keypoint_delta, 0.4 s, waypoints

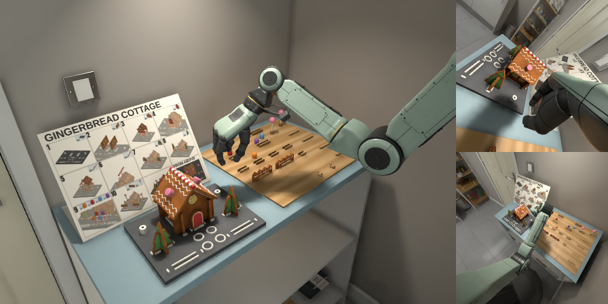R -14 521 860, -12 99 11, -90 -6 -44, 13, tips 20 33 148, 20 79 150, 8 52 89, -13 49 79. Camera 631, -2 50 87, 100 4 0

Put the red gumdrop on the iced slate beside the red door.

R507535634480486547486487555t500500500i500500500m500500500r500500499
